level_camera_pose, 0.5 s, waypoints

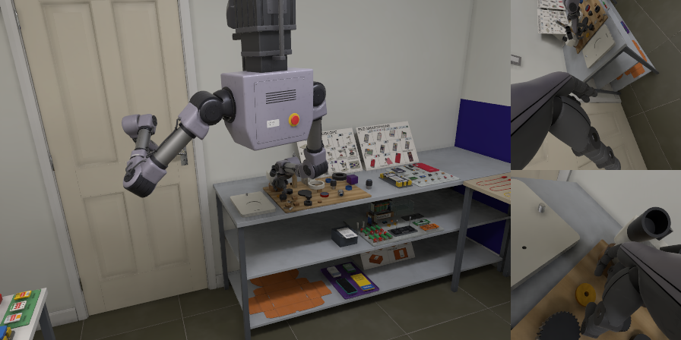R 102 826 1968, 0 100 0, -47 0 88, 27, tips 15 17 109, 23 75 110, 5 44 74, -11 40 66, -27 38 59. L -499 505 1572, -39 91 17, -78 -23 -58, 96, tips 15 12 123, 26 -105 124, 5 -106 125, -16 -106 122, -40 -102 103. Base. Camera 1639, -2 33 94, 100 5 0
R526706742500600500453500588027t500500500i500500500m500500500r500500500l500500500 L375626643461591517422477442096t500500500i500500500m500500500r500500500l500500500 B500500500

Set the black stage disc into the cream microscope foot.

R526700742500600500453500588027i499500500
